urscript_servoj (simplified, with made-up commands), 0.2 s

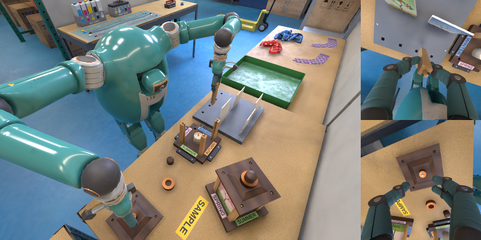R joints 99 93 -95 97 -76 76 37, 447 -442 88, 1 1 -100, -96 27 -1, 45, tips 0 -32 145, 12 31 147, -12 30 146. L joints 90 72 -59 126 -77 95 3, 361 193 146, 0 1 -100, 30 -95 0, 21, tips 0 19 146, 12 -8 146, -12 -29 146. Torso joints 471. Base. Camera 658 -465 647, -42 54 -73, 78 62 1
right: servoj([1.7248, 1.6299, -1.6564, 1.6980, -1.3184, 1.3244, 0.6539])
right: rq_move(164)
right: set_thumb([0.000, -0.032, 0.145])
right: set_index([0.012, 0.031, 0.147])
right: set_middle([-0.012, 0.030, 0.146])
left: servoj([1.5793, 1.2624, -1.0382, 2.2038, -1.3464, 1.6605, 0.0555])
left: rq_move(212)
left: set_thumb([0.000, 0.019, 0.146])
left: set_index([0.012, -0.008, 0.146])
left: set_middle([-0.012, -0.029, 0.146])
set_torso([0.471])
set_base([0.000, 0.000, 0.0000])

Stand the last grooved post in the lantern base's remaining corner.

right: servoj([1.7212, 1.6267, -1.6584, 1.6955, -1.3175, 1.3218, 0.6526])
right: rq_move(163)
right: set_thumb([0.000, -0.031, 0.145])
right: set_index([0.012, 0.030, 0.146])
left: servoj([1.6420, 1.1351, -1.0879, 2.1620, -1.3556, 1.6487, 0.5471])
left: rq_move(242)
left: set_thumb([0.000, 0.009, 0.142])
left: set_index([0.012, 0.006, 0.140])
